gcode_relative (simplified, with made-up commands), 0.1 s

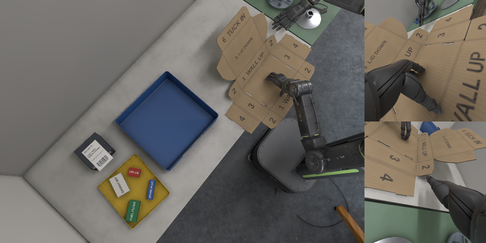R 554 -280 869, -2 -4 -100, 43 90 -5, 24, tips 47 87 63, 22 120 83, 4 129 86, -15 122 82, -34 103 71. L 405 31 854, -2 2 -100, -88 48 2, 81, tips 12 10 103, 18 -89 104, 5 -96 104, -10 -90 102, -23 -87 86. Base. Camera 438 705 1986, 17 -20 -96, -76 -65 1

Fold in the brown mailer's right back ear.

T2 G91 G1 X0.0 Y0.0 Z0.0 A0.0 B0.0 C0.0 S74.7
T2 M100 (middle) -0.4 2.4 0.0
